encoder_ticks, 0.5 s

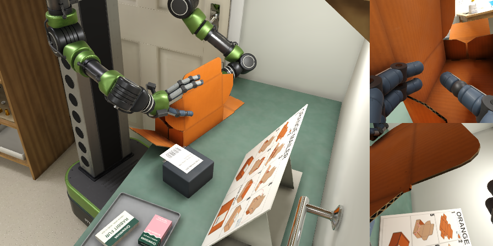R joints 9 -5 96 48 -87 -69, 503 -69 218, 41 91 -6, 21 -4 98, 126, tips 0 -75 145, 12 74 147, -12 74 147. L joints 22 9 49 54 -112 -56, 437 127 90, 37 -93 -8, -89 -33 -31, 20, tips 0 19 145, 12 -18 146, -12 -18 147. Torso joints 745. Base. Camera 1133 -834 908, -51 59 -62, 75 67 2
2147,1995,3139,2590,1060,1259,126,0,-75,145,12,74,147,-12,74,147,2299,2150,2603,2659,768,1405,20,0,19,145,12,-18,146,-12,-18,147,745,0,0,2048

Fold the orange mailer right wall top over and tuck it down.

2147,1997,3137,2590,1058,1261,126,0,-76,146,12,74,147,-12,74,147,2303,2248,2371,2668,774,1389,22,0,20,146,12,-18,146,-12,-18,147,744,0,0,2048
